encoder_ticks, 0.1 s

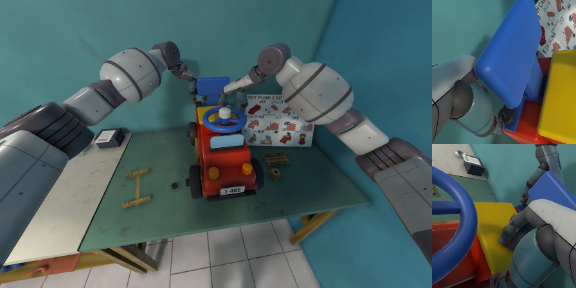R joints 89 44 -44 102 75 -80 1, 763 -166 1099, 2 2 -100, 70 72 3, 52, tips 21 22 153, 33 94 155, 9 94 154. L joints 109 17 -68 59 85 -67 -11, 941 -28 1087, -5 -5 -100, -65 76 -1, 0, tips 5 -45 153, 38 -73 155, 9 -56 88. Torso joints 450. Base. Head -9 41. Camera 211 -12 1415, 74 -11 -66, -15 -99 0
3062,2553,1548,3213,2899,1134,2055,52,21,22,153,33,94,155,9,94,154,3292,2247,1274,2717,3010,1281,1926,0,5,-45,153,38,-73,155,9,-56,88,450,0,0,2048,1951,2519

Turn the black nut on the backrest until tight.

3063,2549,1539,3205,2896,1125,2052,52,21,22,153,33,93,155,9,96,155,3292,2243,1275,2709,3011,1282,1920,1,1,-43,153,43,-75,154,9,-56,87,450,0,0,2048,1949,2518
